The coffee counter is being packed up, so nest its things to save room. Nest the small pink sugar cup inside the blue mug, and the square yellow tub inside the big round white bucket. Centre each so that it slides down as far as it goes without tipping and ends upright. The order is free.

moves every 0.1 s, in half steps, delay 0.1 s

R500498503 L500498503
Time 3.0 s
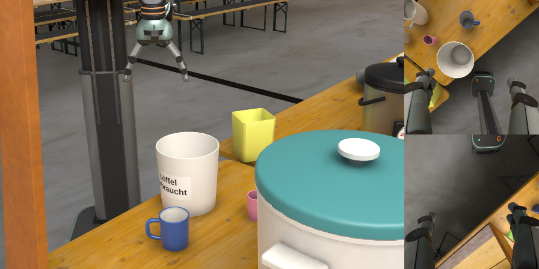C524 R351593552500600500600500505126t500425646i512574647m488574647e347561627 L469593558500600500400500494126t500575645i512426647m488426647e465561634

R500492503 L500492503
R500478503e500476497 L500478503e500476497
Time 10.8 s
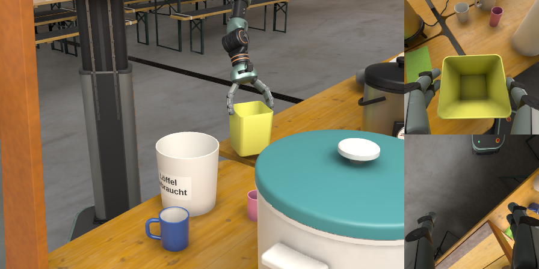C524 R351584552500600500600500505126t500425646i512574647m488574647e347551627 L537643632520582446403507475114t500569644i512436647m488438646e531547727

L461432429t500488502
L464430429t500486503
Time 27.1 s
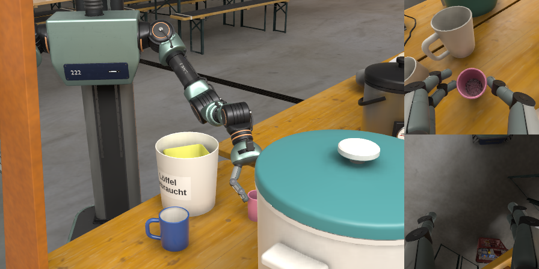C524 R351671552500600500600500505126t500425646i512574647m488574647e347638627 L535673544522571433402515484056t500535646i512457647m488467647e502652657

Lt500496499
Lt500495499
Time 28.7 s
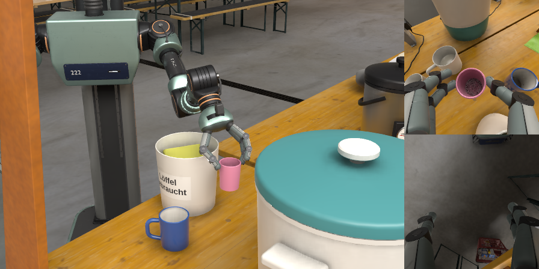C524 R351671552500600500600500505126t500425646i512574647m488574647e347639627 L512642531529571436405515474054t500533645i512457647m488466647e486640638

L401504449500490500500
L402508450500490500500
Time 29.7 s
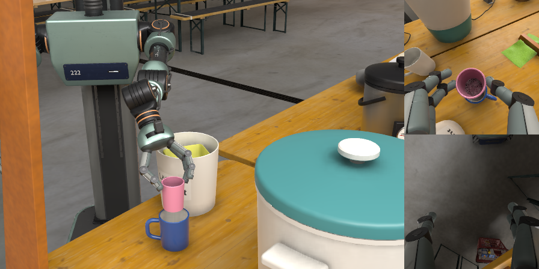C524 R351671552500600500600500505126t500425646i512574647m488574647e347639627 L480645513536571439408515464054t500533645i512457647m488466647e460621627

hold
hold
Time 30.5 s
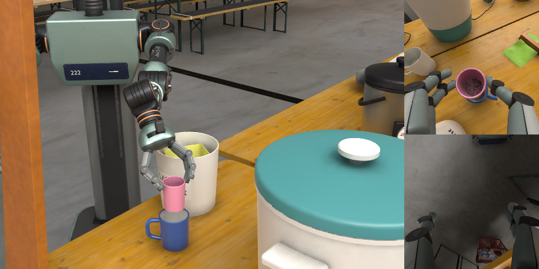C524 R351671552500600500600500505126t500425646i512574647m488574647e347639627 L480645513535571439408515464054t500533645i512457647m488466647e460622627

hold
L497516505
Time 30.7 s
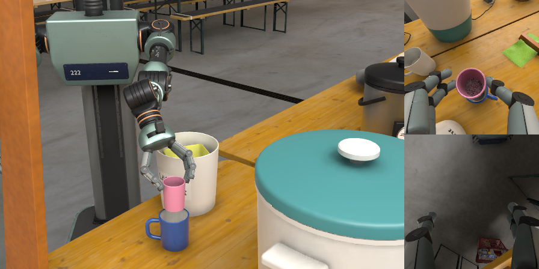C524 R351671552500600500600500505126t500425646i512574647m488574647e347639627 L480645513535571439408515464054t500533645i512457647m488466647e460622627

L495536504
L495556504
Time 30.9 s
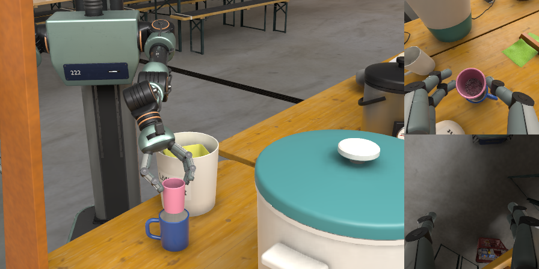C524 R351671552500600500600500505126t500425646i512574647m488574647e347639627 L480648514535571439408515464054t500533645i512457647m488466647e460623627

L498562504
L498556504
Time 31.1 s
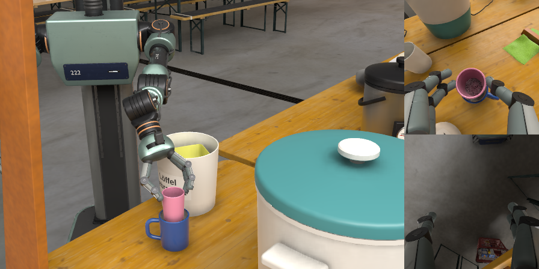C524 R351671552500600500600500505126t500425646i512574647m488574647e347639627 L479654513536571439408515464054t500533645i512457647m488466647e459625628

L501544504
L501526504
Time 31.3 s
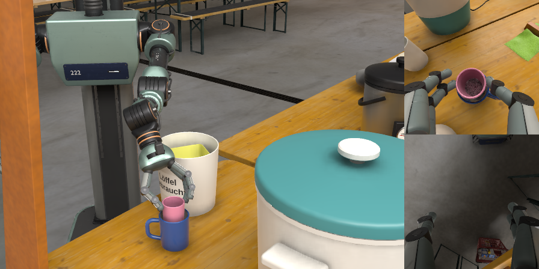C524 R351671552500600500600500505126t500425646i512574647m488574647e347639627 L479660513535571439408515464054t500533645i512457647m488466647e459627629

L501516504
hold
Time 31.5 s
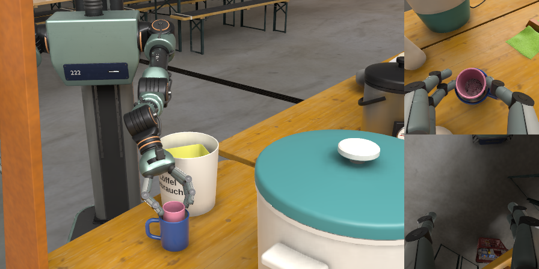C524 R351671552500600500600500505126t500425646i512574647m488574647e347639627 L479663513535571439408515464054t500533645i512457647m488466647e459628629

hold
hold
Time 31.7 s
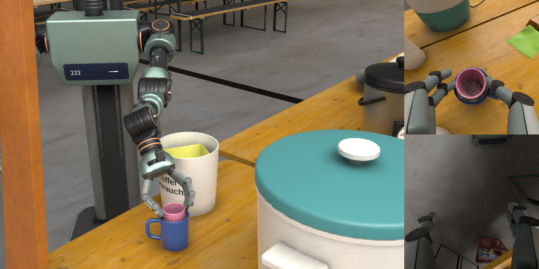C524 R351671552500600500600500505126t500425646i512574647m488574647e347639627 L479664513535571439408515464054t500533645i512457647m488466647e459628629

hold
L499498506t500501500m500504499
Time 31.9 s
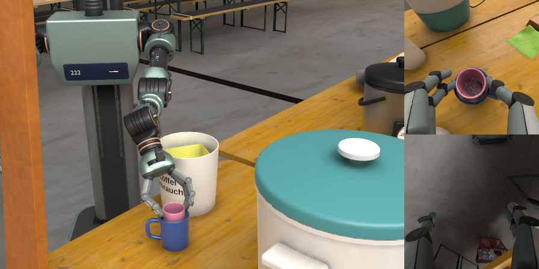C524 R351671552500600500600500505126t500425646i512574647m488574647e347639627 L479664513535571439408515464054t500533645i512457647m488466647e459628629

Lm500501500
Li500499500m500499500
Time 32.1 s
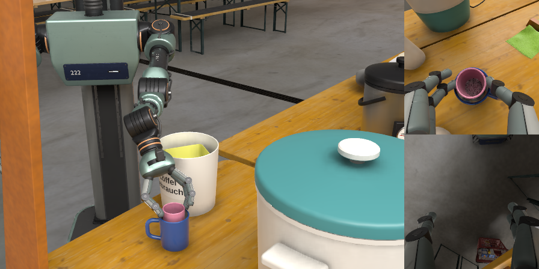C524 R351671552500600500600500505126t500425646i512574647m488574647e347639627 L479664513535571439408515464055t500534645i512457647m488466647e459629629

Lt500501500i500497500m500497500
Lt500502500i500496500m500496500
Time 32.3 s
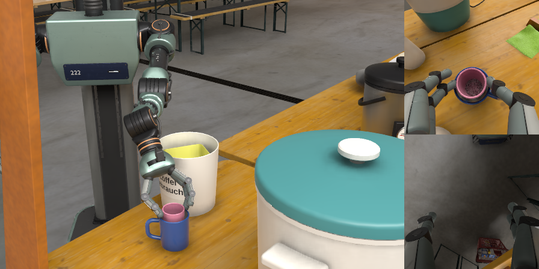C524 R351671552500600500600500505126t500425646i512574647m488574647e347639627 L479664513535571439408515464057t500535645i512456647m488465647e459629629

Lt500503500i500497500m500496500
Lt500506500i500501500m500496500
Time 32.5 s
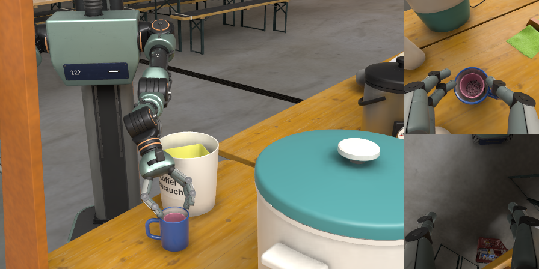C524 R351671552500600500600500505126t500425646i512574647m488574647e347639627 L479664513535571439408515464060t500535645i512454647m488463647e459629629

Li500504500
Li500506500m500498499
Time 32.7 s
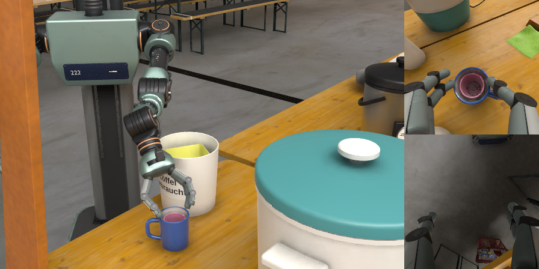C524 R351671552500600500600500505126t500425646i512574647m488574647e347639627 L479664513535571439408515464064t500539645i512454647m488461647e459629629

Li500505500
hold
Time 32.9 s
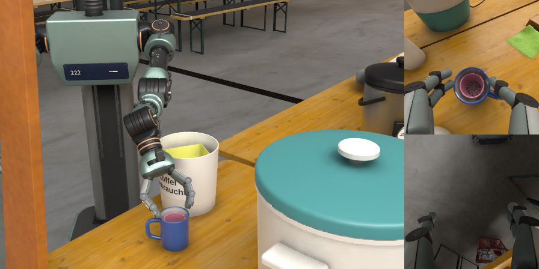C524 R351671552500600500600500505126t500425646i512574647m488574647e347639627 L479664513535571439408515464064t500541645i512457647m488460647e459629629

Li500502500
hold
L501494504t500505500i500496500m500496500
L501476504t500513500i500488500m500488500
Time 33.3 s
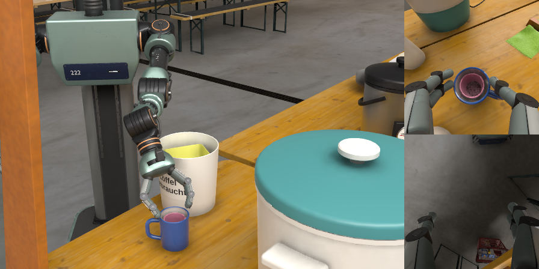C524 R351671552500600500600500505126t500425646i512574647m488574647e347639627 L479664513535571439408515464064t500541645i512460647m488460646e459629629

L501454504t500518500i500483500m500483500
L499426511t500514500i500486500
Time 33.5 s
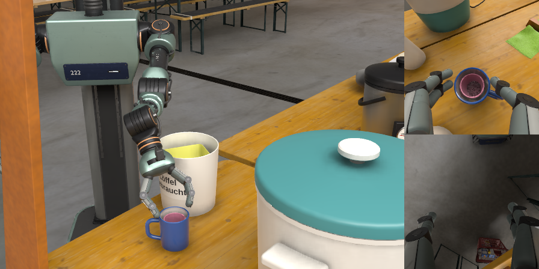C524 R351671552500600500600500505126t500425646i512574647m488574647e347639627 L479662513535571439408515464072t500545646i512456647m488456647e459628629

L498408520
L496402534
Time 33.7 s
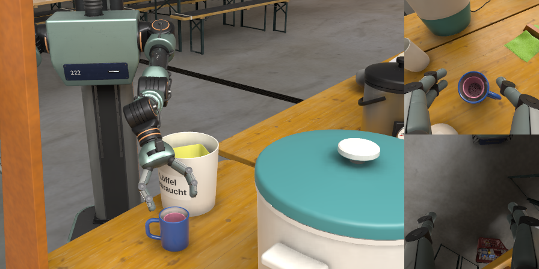C524 R351671552500600500600500505126t500425646i512574647m488574647e347639627 L479655514536571439408515464094t500557646i512445647m488445647e459628629

L496406547
L496430547
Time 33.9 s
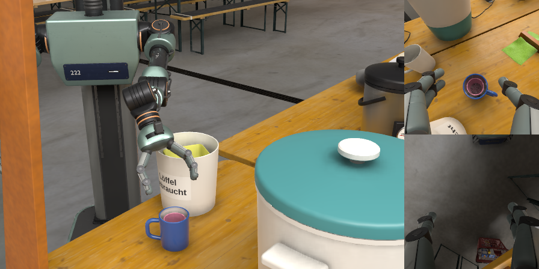C524 R351671552500600500600500505126t500425646i512574647m488574647e347639627 L479644517535571439408515464099t500559646i512442647m488443647e459628629

L495446539
L497472522
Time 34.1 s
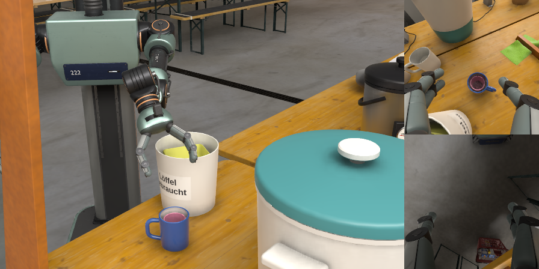C524 R351671552500600500600500505126t500425646i512574647m488574647e347639627 L479636522535571439408515464099t500559646i512442647m488443647e458630630

L500490510
hold
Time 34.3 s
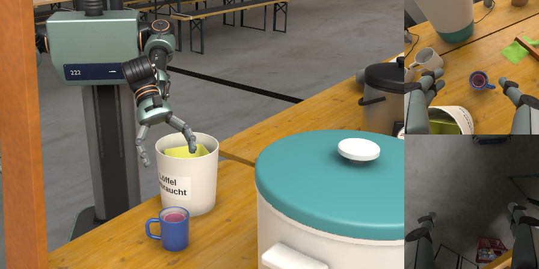C524 R351671552500600500600500505126t500425646i512574647m488574647e347639627 L478632525535571439408515464099t500559646i512442647m488443647e458631630

hold
L500498503
hold
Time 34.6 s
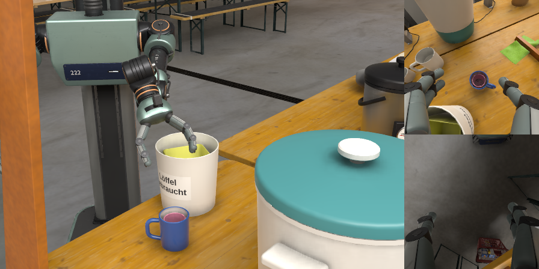C524 R351671552500600500600500505126t500425646i512574647m488574647e347639627 L478632525535571439408515464099t500559646i512442647m488443647e458631630

L498498501
L498498501
hold
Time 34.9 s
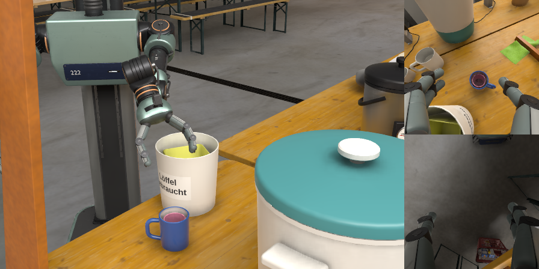C524 R351671552500600500600500505126t500425646i512574647m488574647e347639627 L478632525535571439408515464099t500559646i512442647m488443647e458630630

hold
hold
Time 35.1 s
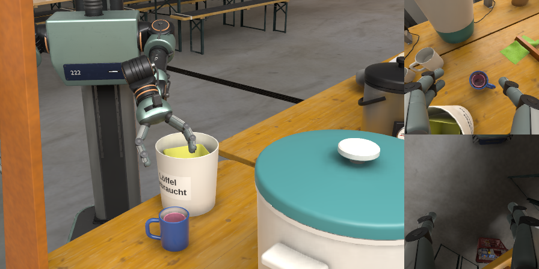C524 R351671552500600500600500505126t500425646i512574647m488574647e347639627 L478632525535571439408515464099t500559646i512442647m488443647e458630630

hold
hold
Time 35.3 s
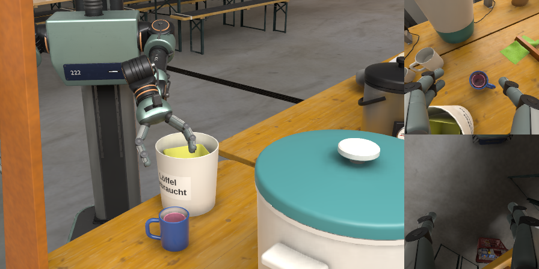C524 R351671552500600500600500505126t500425646i512574647m488574647e347639627 L478632525535571439408515464099t500559646i512442647m488443647e458630630

hold
hold
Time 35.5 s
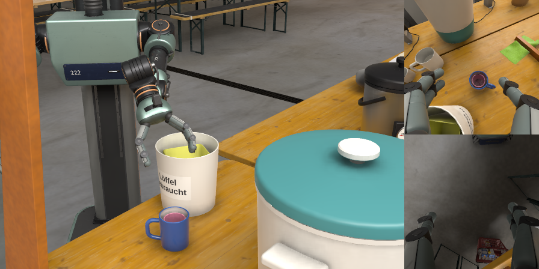C524 R351671552500600500600500505126t500425646i512574647m488574647e347639627 L478632525535571439408515464099t500559646i512442647m488443647e458630630

hold
hold
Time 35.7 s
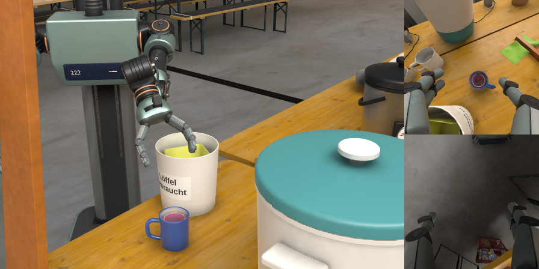C524 R351671552500600500600500505126t500425646i512574647m488574647e347639627 L478632525535571439408515464099t500559646i512442647m488443647e458630630

done
